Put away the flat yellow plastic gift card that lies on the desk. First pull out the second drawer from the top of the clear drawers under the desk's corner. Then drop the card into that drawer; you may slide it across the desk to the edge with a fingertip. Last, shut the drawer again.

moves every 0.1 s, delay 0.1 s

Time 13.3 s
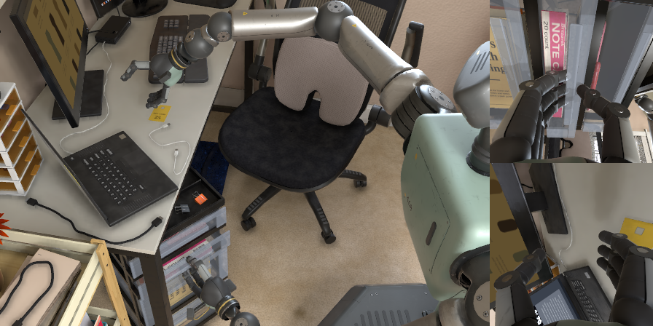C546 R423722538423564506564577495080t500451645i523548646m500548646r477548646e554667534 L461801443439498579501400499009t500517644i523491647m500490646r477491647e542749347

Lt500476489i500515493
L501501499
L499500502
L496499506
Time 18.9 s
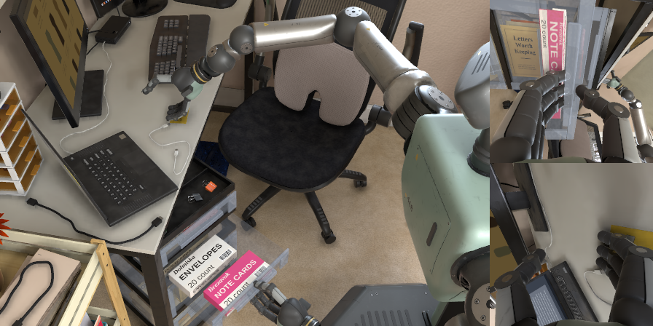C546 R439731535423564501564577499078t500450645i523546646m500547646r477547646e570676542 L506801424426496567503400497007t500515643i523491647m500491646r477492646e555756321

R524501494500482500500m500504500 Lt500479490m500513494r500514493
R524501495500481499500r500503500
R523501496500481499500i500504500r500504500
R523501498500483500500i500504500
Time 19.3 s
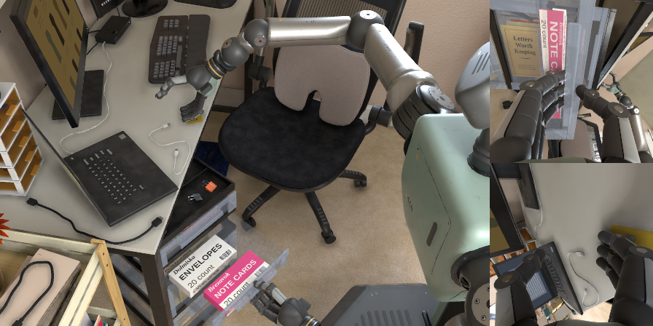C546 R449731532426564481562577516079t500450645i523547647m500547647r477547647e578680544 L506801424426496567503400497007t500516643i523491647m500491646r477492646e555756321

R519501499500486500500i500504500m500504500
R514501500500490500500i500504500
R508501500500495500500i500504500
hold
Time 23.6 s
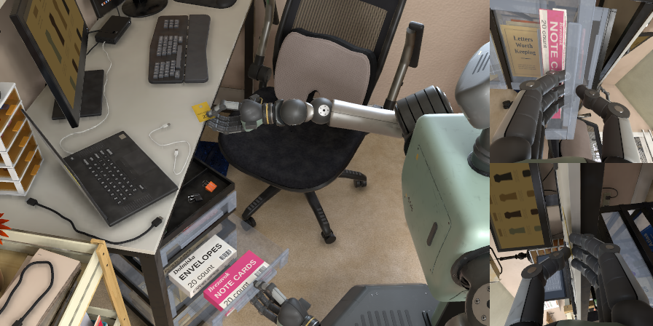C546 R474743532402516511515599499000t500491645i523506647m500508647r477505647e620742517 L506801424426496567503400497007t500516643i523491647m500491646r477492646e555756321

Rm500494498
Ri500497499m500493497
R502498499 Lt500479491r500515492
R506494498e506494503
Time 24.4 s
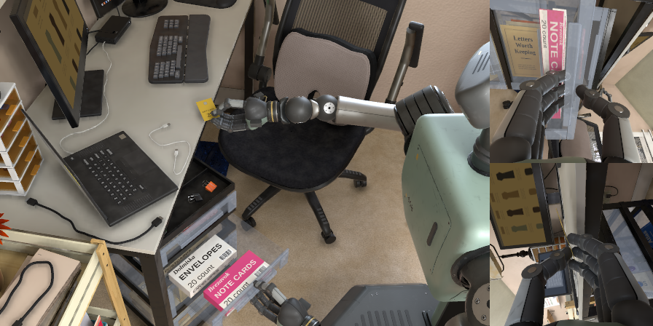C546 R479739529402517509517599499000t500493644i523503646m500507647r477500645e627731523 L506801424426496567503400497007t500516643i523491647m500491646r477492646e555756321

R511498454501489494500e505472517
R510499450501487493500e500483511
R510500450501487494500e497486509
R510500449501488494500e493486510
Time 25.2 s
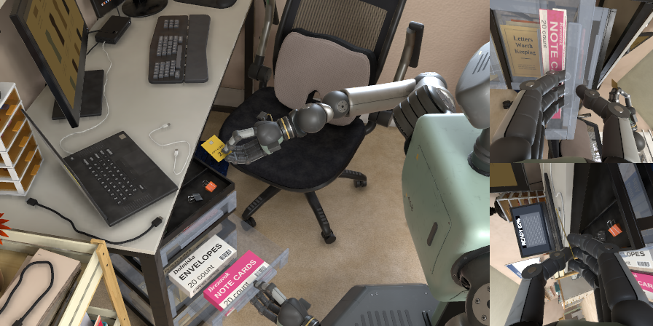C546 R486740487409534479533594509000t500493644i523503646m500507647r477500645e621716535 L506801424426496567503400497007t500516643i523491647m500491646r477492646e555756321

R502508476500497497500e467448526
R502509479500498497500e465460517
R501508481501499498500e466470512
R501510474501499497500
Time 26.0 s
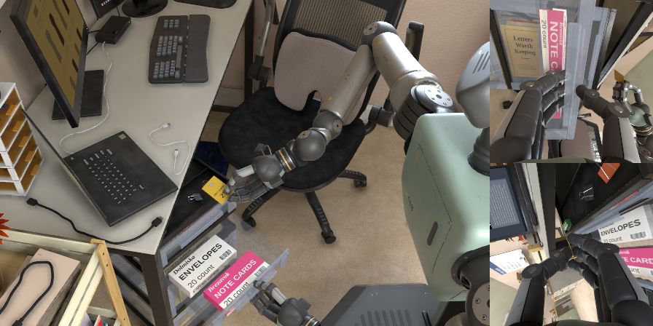C546 R487752460415546474544589514000t500493644i523503646m500507647r477500645e574687543 L506801424426496567503400497007t500516643i523491647m500491646r477492646e555756321

R501522455502498494500e440516478
R500525460502500494500e452523476
R498530469502503494500e462529476
R495535481502506494500e470529477
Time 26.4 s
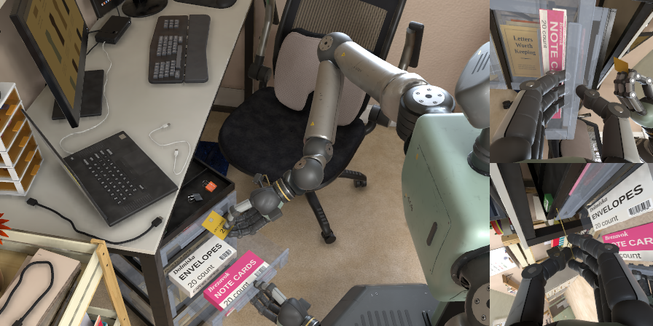C546 R487764442420555476552584516000t500493644i523504646m500507647r477500645e551697533 L506801424426496567503400497007t500516643i523491647m500491646r477492646e555756321

R492539494501509494500e475523478
R490544502501511494500e478520479
R490544507501511495500
R492540507501509496500
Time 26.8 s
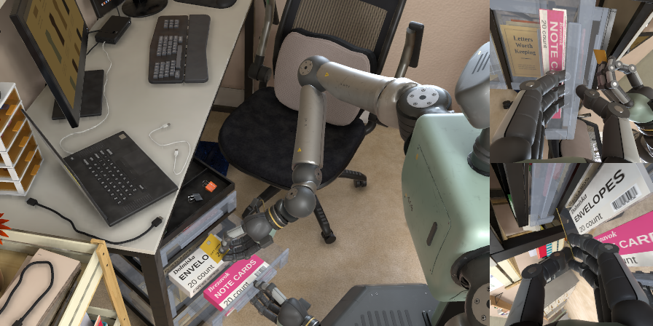C546 R483781440422562488561579509000t500493644i523504646m500507647r477500645e542706524 L506801424426496567503400497007t500516643i523491647m500491646r477492646e555756321

R494535506501506498500
R496526504
R498517503
R499509502
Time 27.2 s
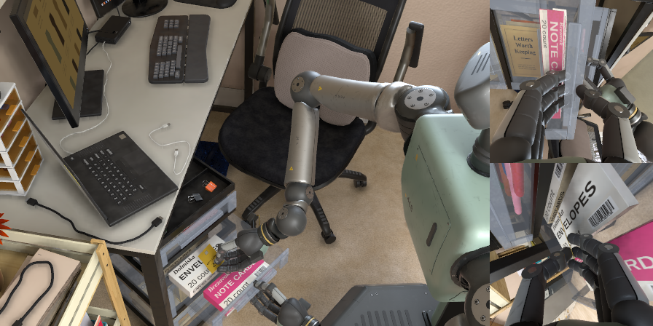C546 R480795442423564494563577505000t500493644i523504646m500507647r477500645e540711520 L506801424426496567503400497007t500516643i523491647m500491646r477492646e555756321

R500503500
R501500499500500499500
Rt500505498i500498499m500491496
hold
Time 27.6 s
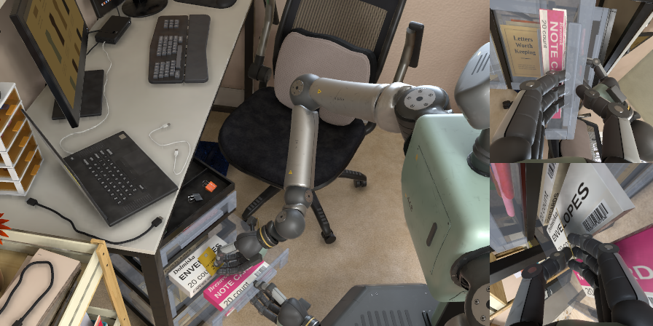C546 R480797442424564494564577505000t500493644i523503646m500507647r477500645e540712520 L506801424426496567503400497007t500516643i523491647m500491646r477492646e555756321

hold
hold
hold
R500500501
hold
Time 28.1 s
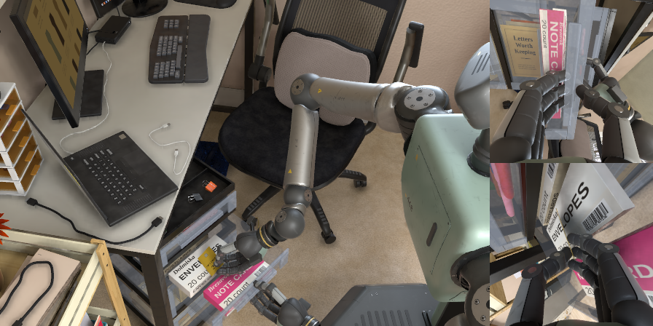C546 R480797443424564494564577505000t500493644i523503646m500507647r477500645e540712520 L506801424426496567503400497007t500516643i523491647m500491646r477492646e555756321

Lt500480492r500516492
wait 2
Rt500503499i500499500m500496498
R501497500t500499500i500499500m500499500
R501496500i500501500m500501500r500501500
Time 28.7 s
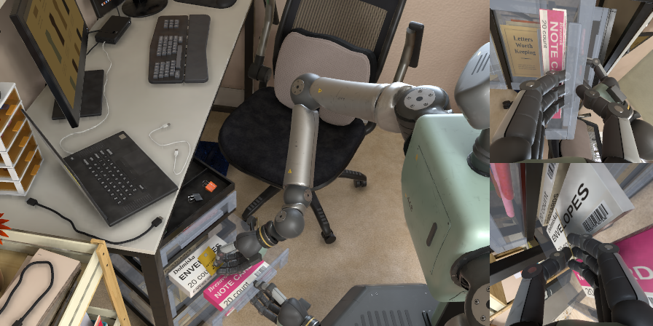C546 R480797443424564494564577505000t500492645i523503646m500508647r477500645e540712520 L506801424426496567503400497007t500516643i523491647m500491646r477492646e555756321

R501495500t500499500
R505493500t500499500i500502500m500501500r500502500
R510489500i500502500m500501500r500502500
R512485501t500495499i500506500m500505499r500506500
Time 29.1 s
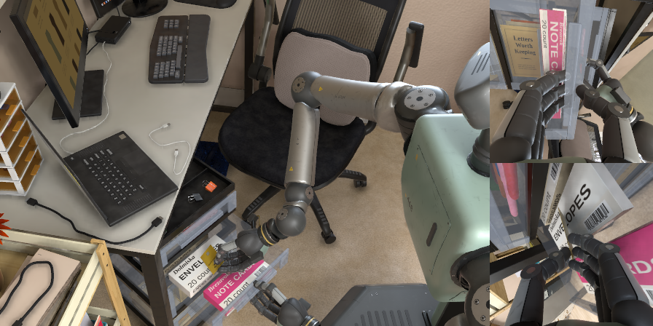C546 R482794443424564494564576505001t500491645i523505646m500509647r477502645e541710521 L506801424426496567503400497007t500516643i523491647m500491646r477492646e555756321

R512481501t500491500i500510500m500508499r500512501
R511474500500499501500t500488500i500513500m500510499r500515501
R511467498500498502500m500508500r500513501
R512462495500496504500i500507501r500508501
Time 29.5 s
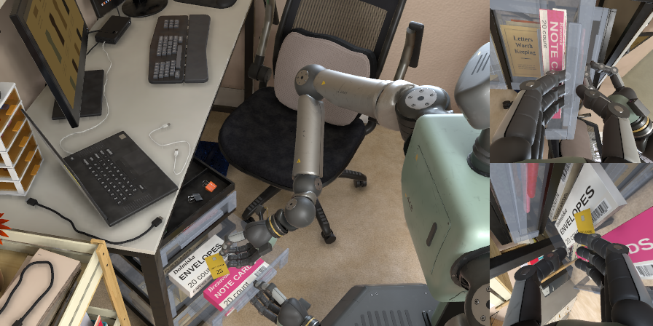C546 R487783443423563492563577506020t500481645i523517646m500518646r477516646e544706525 L506801424426496567503400497007t500516643i523491647m500491646r477492646e555756321

R513463493500495505500e508498506
R509470494499496504500e510505506
R506481496499497503500r500501500e506504503
R502490497500498502500e501502500
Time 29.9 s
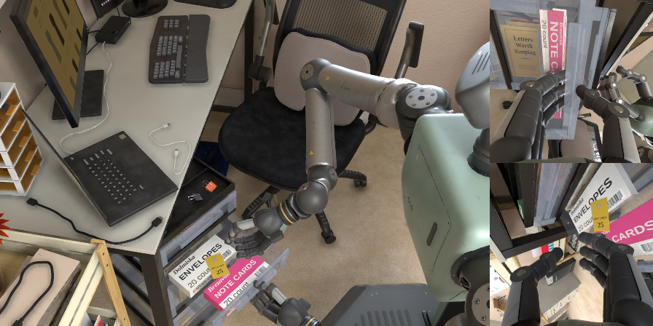C546 R491771440421559487559580509024t500478645i523520647m500520646r477519646e547706528 L506801424426496567503400497007t500516643i523491647m500491646r477492646e555756321

hold
hold
hold
L496501505
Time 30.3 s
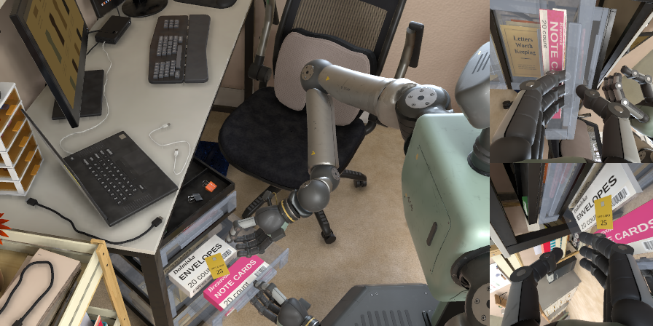C546 R491770440420559487558581510024t500478645i523520647m500520646r477520646e547706528 L506801424426496567503400497007t500516643i523491647m500491646r477492646e555756321

L489501511
L480501520
L472501527
L467500532
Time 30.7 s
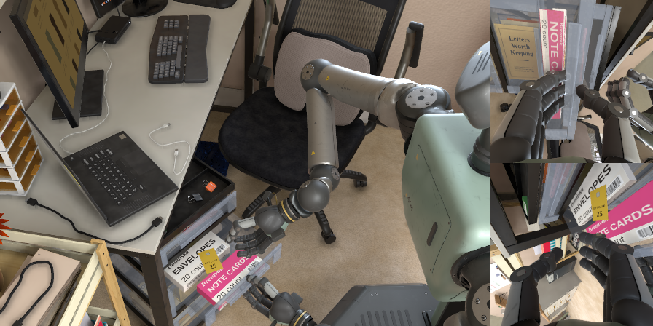C546 R491770440420559487558581510024t500478645i523520647m500520646r477520646e547706528 L498801431426496567503400497007t500516643i523491647m500491646r477492646e553756328

L465500533
L465500534
L466500534
L467499533
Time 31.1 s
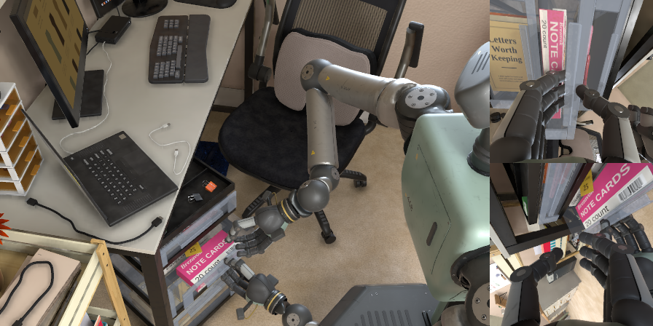C546 R491770440420559487558581510024t500478645i523520647m500520646r477520646e547706528 L484801444426496567503400498007t500516643i523491647m500491646r477492646e551756339

L469499532
L473499528
L479499522i500514494m500514493r500516491
L487499516
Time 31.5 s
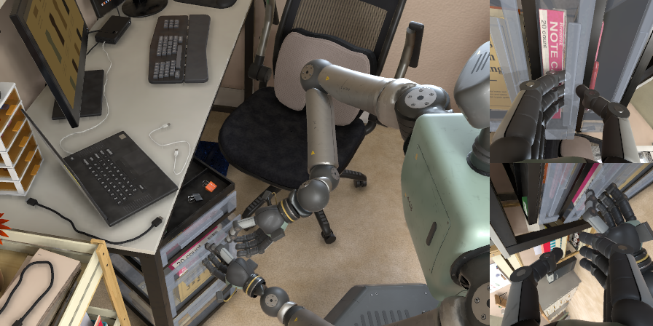C546 R491770440420559487558581510024t500478645i523520647m500520646r477520646e547706528 L471801456426496567503400498007t500516643i523491647m500491646r477492646e551753360

L492499511498501497500
L496499507t500478490i500515493m500512495r500512494
hold
R501500500
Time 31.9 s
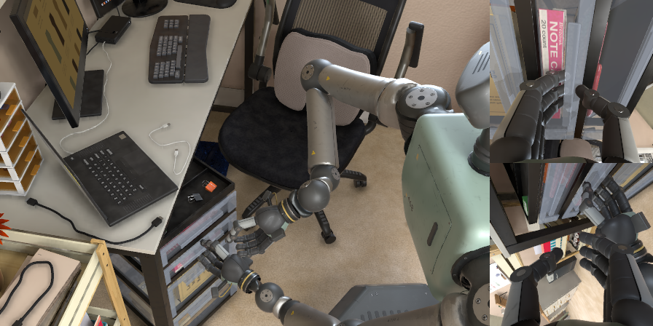C546 R491770440420559487558581510024t500478645i523520647m500520646r477520646e547706528 L469801458426496567503400497007t500515643i523491647m500490646r477491646e552753363

hold
Lt500484493i500511495m500509496r500510496
L497500506t500494498i500504499m500503499r500503499
Lt500501500i500499500m500499500r500499500
L498499506
L499499505i500499500m500499500r500499500
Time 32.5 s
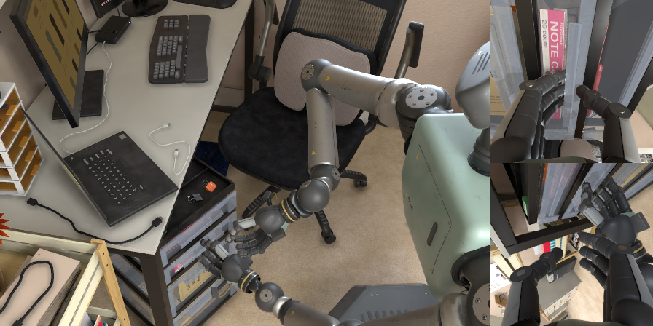C546 R491770440420559487558581510024t500478645i523520647m500520646r477520646e547706528 L469801458426498567502400498010t500517642i523489647m500489647r477490647e551753362

Lt500501501i500499500m500499500r500499500
L500499504t500503501i500497500m500497500r500497500
Lt500509502i500492499m500491500r500491499
L501498502t500514503i500488500m500488500r500487500
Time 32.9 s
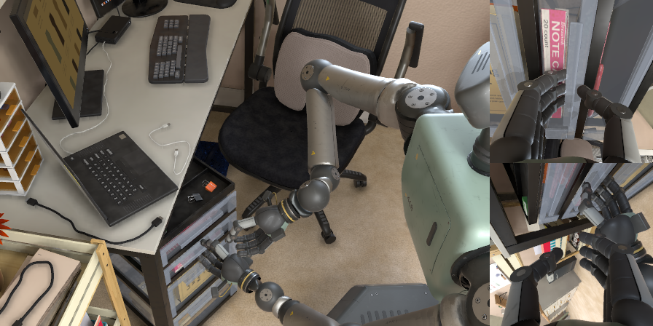C546 R491770440420559487558581510024t500478645i523520647m500520646r477520646e547706528 L470801458426499567500400499015t500519642i523486647m500486647r477487647e550753361

R501499500 L506497497t500516503i500489500
L512496490t500516503i500493500
L522495480t500505501e492501465
L529493473t500498500
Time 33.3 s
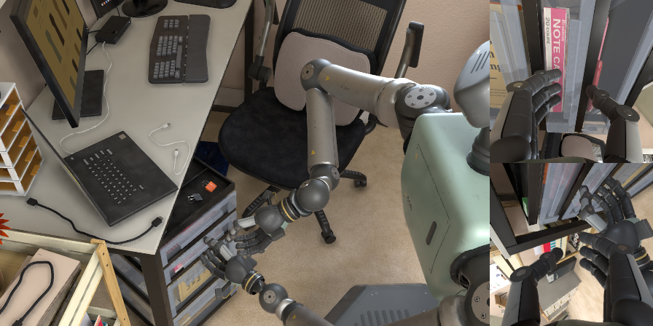C546 R491770440420559487558581510024t500478645i523520647m500520646r477520646e547706528 L473801455426500567500400500039t500534645i523476647m500477647r477476647e549753356

L532493470t500494500
L529492473t500494500
L522494480t500495500
L514496487t500496500
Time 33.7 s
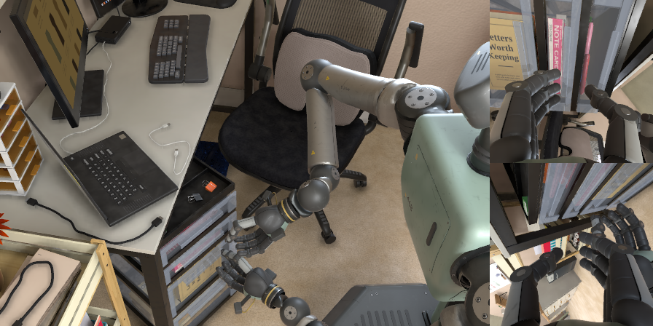C546 R491770440420559487558581510024t500478645i523520647m500520646r477520646e547706528 L487798442426500567500400500034t500528645i523476647m500476647r477476647e547753335

L507498494
hold
hold
hold
L494501505t500496500i500504500m500504500r500504500
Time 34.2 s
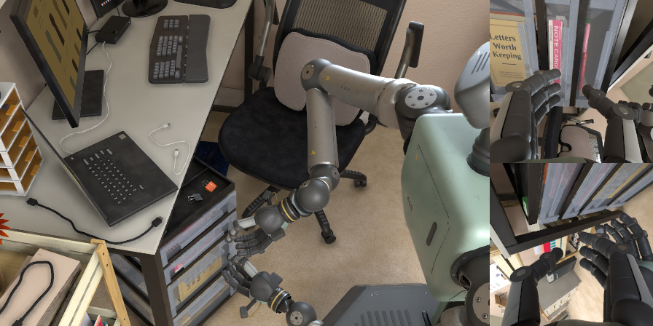C546 R491770440420559487558581510024t500478645i523520647m500520646r477520646e547706528 L489797441426500568500400500032t500526645i523476647m500476647r477476647e548753334

L486503511t500497499i500502499m500501499r500502499
L477506518t500489496i500506498m500506498r500506498
L472508522500501500500t500497500i500503500m500502500r500503500
L472507522t500496499i500502500m500501500r500502500
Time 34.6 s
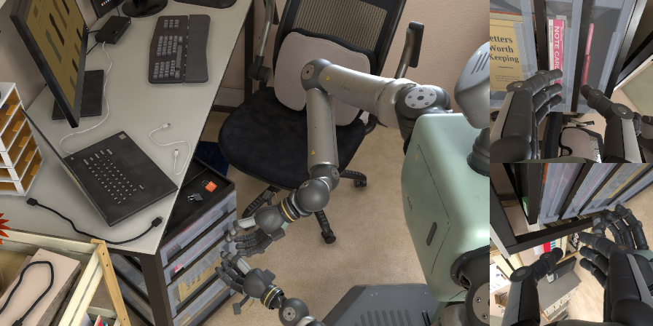C546 R491770440420559487558581510024t500478645i523520647m500520646r477520646e547706528 L481800447426499568500400499022t500520643i523480646m500480645r477480646e548754344

L475505519t500490497i500506499m500505499r500506499
L482502514t500501501i500501500m500501500r500501500
L489500510t500498500i500502500m500501500r500502500
L493499507t500505502i500498501m500499501r500498501
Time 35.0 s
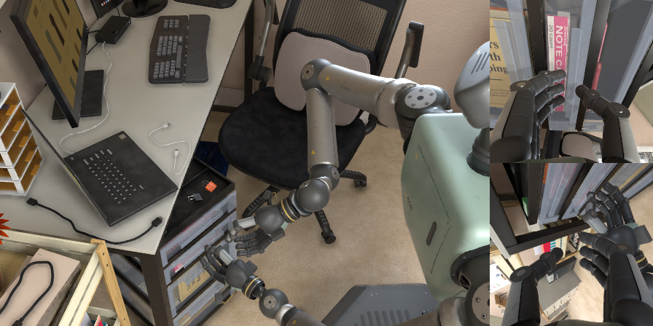C546 R491770440420559487558581510024t500478645i523520647m500520646r477520646e547706528 L471802455427499568500400499016t500516643i523483646m500482645r477483646e549753357

L496499504t500504502
Lt500504502
L500499500
Lt500498500i500503500m500502500r500503500
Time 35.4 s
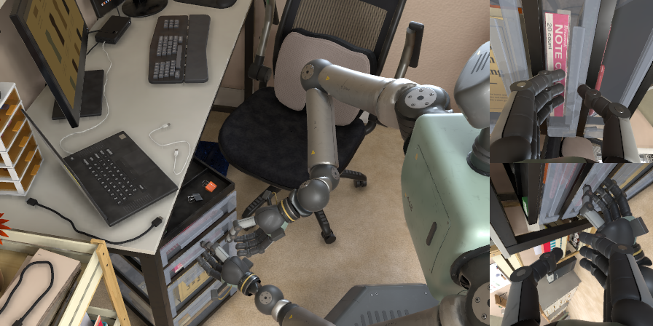C546 R491770440420559487558581510024t500478645i523520647m500520646r477520646e547706528 L470802456427500568500400500020t500519645i523482646m500481646r477482646e549753358

Lt500495500i500505500m500504500r500505500
Lm500504500
Lt500495500i500505500m500504500r500505500
R501500499 Lt500501500i500505500m500504500r500505500
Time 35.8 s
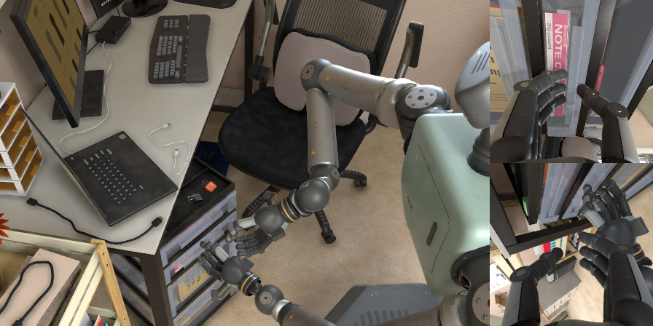C546 R491770440420559487558581510024t500478645i523520647m500520646r477520646e547706528 L470802456427499568500400499014t500517645i523486646m500485646r477486647e549753358

Lt500501500i500505500m500504500r500505500
Li500500499m500504501r500500499
Li500499500m500504500r500499500
Lm500505500
Lt500495498i500502499m500503498r500503499
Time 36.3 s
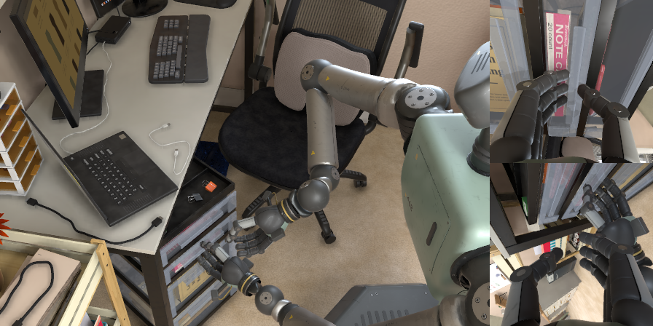C546 R491770440420559487558581510024t500478645i523520647m500520646r477520646e547706528 L470802456427499568500400499010t500518645i523488647m500490647r477488647e549753358

Lt500486494i500508497m500508496r500508497
Lt500477489i500512495m500512494r500513495
Lt500476488i500513495m500514494r500513495
hold
Lr500513494
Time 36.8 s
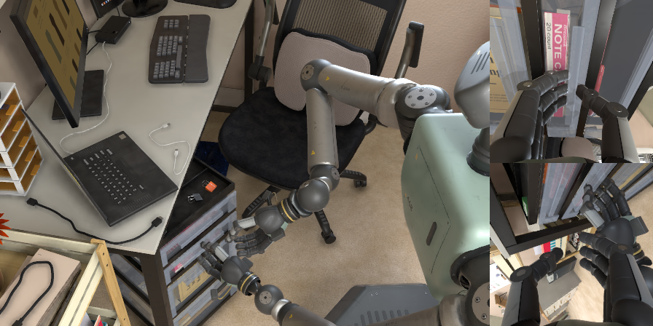C546 R491770440420559487558581510024t500478645i523520647m500520646r477520646e547706528 L470802457427499568501400499006t500514643i523490646m500490646r477490646e549753359

hold
Li500513494
L499498499
L498496499t500480490m500514493
L495495498499501500500
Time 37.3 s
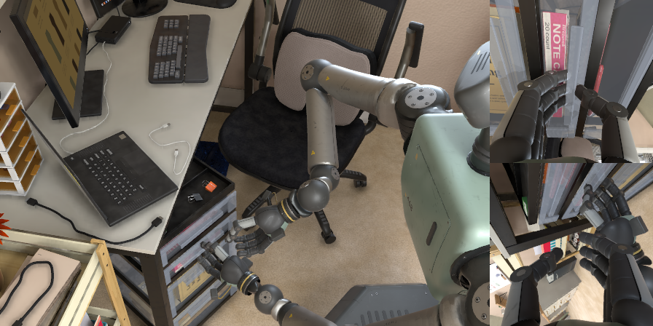C546 R491770440420559487558581510024t500478645i523520647m500520646r477520646e547706528 L469801457427499568501400499004t500512642i523490646m500490647r477490646e549752359

L491493496499503500500t500483493i500514494m500515493r500514494
L487493492499503499500
L482494487499504499500t500485494m500517492r500516492
L477494483499504500500t500483492i500513494m500515493r500514493
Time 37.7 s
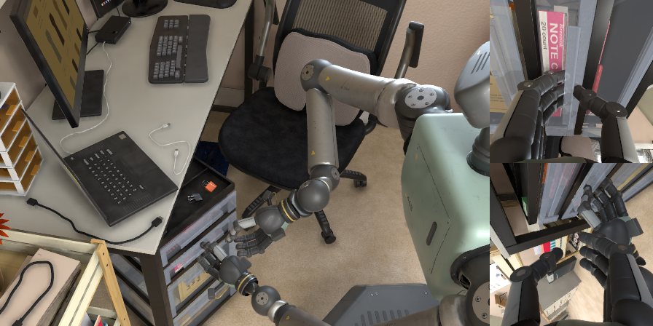C546 R491770440420559487558581510024t500478645i523520647m500520646r477520646e547706528 L469801457430499571500400499003t500510641i523490646m500489647r477488647e547752357

R501499500 L478494483500505500500
L481494486500505500500
R502499499 L481495487499504500500
L484498491499503500500
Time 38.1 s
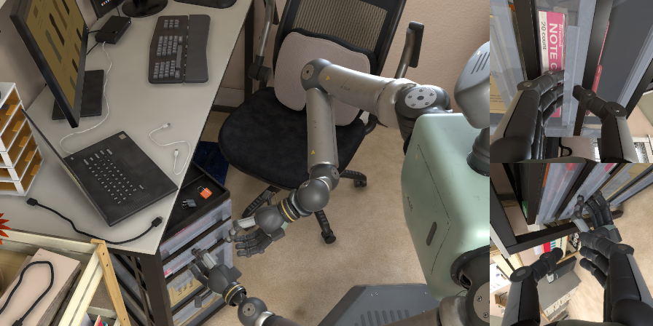C546 R491770440420559487558581510024t500478645i523520647m500520646r477520646e547706528 L462800450436498577501400498002t500509641i523489646m500489647r477488647e543749353

L490501494
L494502497
hold
hold
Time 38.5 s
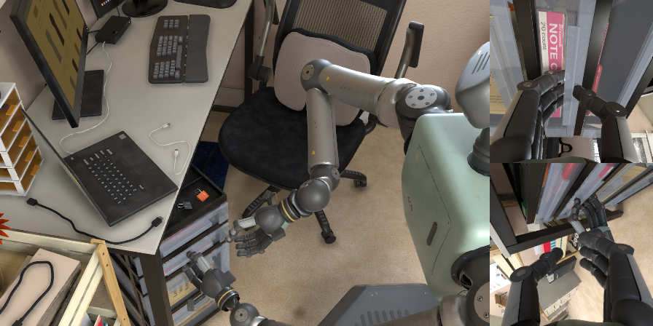C546 R491770440420559487558581510024t500478645i523520647m500520646r477520646e547706528 L460801449437497578502400498002t500510641i523490646m500489647r477489646e544750356

Lt500487494i500510496m500511495r500510496
L495501498t500496499i500503499m500504499r500503499
L496501499t500501500i500499500m500499500r500499500
hold
L497500499t500501500i500499500m500499500r500499500
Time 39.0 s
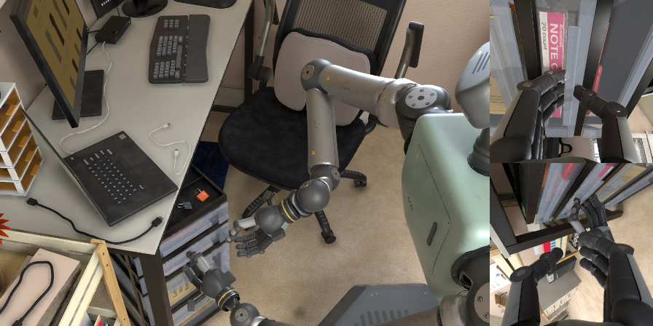C546 R491770440420559487558581510024t500478645i523520647m500520646r477520646e547706528 L460801449437498578501400498004t500511641i523489646m500489647r477488647e544750355

L498500499i500499500m500499500r500499500
L499500500t500502501i500497500m500497500r500497500
L501499499t500509502i500491500m500492500r500491500
L506498493t500515503i500489500m500489500r500490500
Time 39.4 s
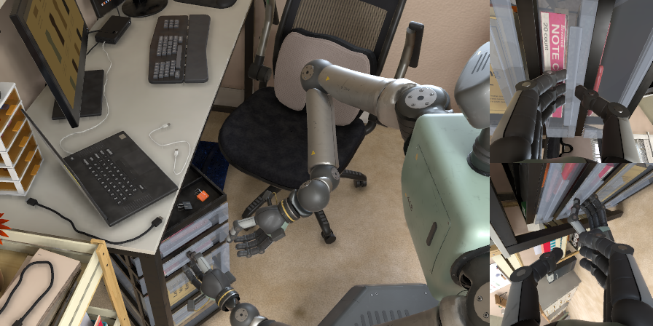C546 R491770440420559487558581510024t500478645i523520647m500520646r477520646e547706528 L460801449437499578501400499008t500513641i523487646m500487647r477486647e544749354

L513497484t500517503r500492500
L521495473t500509502
R501499499 L528493467t500502501e492493450
L529492465t500498501
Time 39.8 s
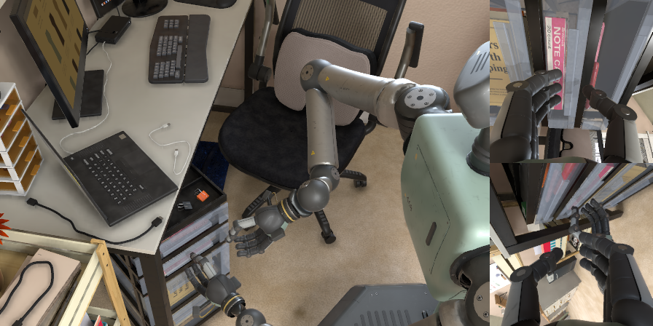C546 R491770440420559487558581510024t500478645i523520647m500520646r477520646e547706528 L467800440437500577500400500033t500528644i523477647m500477647r477477647e540748336

L526492470
L519494477
L512496486t500499500
L505498494
